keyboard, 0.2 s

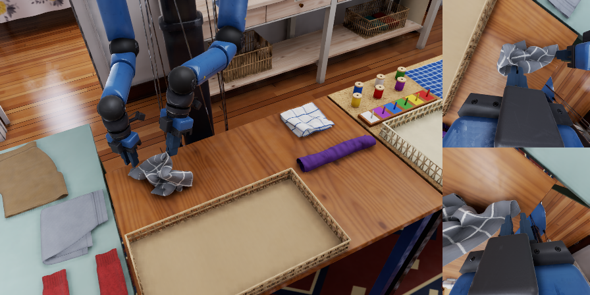R -361 826 804, 1 100 -1, -91 2 42, 19. L -201 726 743, -26 93 -26, -69 0 72, 2. Base. Camera 872, -5 70 72, 100 7 0

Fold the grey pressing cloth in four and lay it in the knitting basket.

R> w3 q7 j1 z5 L> x1
